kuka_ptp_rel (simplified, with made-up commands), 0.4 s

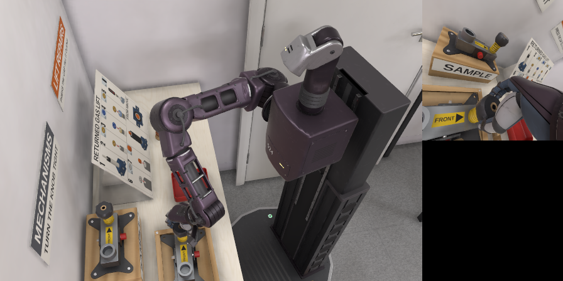R joints 104 -3 -132 107 81 -81 164, 421 -7 132, -1 0 -100, 58 -82 0, 44, tips 13 8 105, 19 65 105, 4 65 105, -9 35 47, -18 35 43. Torso joints 682. Base. Camera 541 495 1190, -25 -57 -78, -91 41 -1

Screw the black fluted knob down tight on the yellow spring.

PTP_REL {A1 5.49, A2 -10.29, A3 -11.68, A4 -14.09, A5 32.00, A6 9.03, A7 7.29}
GRIP(39.5)
SET_thumb({thumb_x -6.0, thumb_y -33.7, thumb_z 7.1})
SET_index({index_x 1.5, index_y 18.1, index_z 3.0})
SET_middle({middle_x -0.8, middle_y 16.3, middle_z 4.3})
SET_ring({ring_x 0.3, ring_y -0.5, ring_z -0.3})
SET_torso({t1 1.5})
